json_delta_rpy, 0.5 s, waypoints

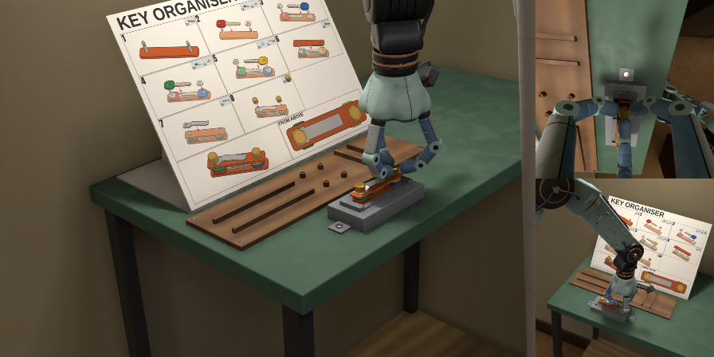R 412 -294 43, 1 -1 -100, -90 44 -1, 17, tips 0 -17 133, 14 8 132, -14 8 133. Base. Camera -171 484 495, 67 -61 -43, -70 -71 -6

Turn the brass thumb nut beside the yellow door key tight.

{"arm": {"position": {"x": 0.4, "y": 0.5, "z": 0.7}, "rotation": {"roll": -0.3, "pitch": 0.4, "yaw": 37.7}, "thumb": {"thumb_x": 0.0, "thumb_y": -0.3, "thumb_z": 0.0}, "index": {"index_x": -0.2, "index_y": 0.2, "index_z": -0.2}, "middle": {"middle_x": -1.1, "middle_y": 0.1, "middle_z": 0.0}}}
